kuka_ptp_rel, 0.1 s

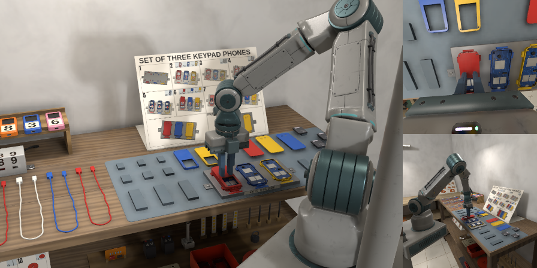R joints -110 -46 -115 126 -60 49 62, 436 -134 42, 0 -1 -100, -47 -88 1, 13. Torso joints 530. Base. Camera -242 778 716, 58 -68 -44, -76 -65 2

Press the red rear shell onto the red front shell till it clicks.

PTP_REL {A1 -0.45, A2 -0.27, A3 -0.45, A4 -0.05, A5 -0.40, A6 -0.20, A7 0.37}
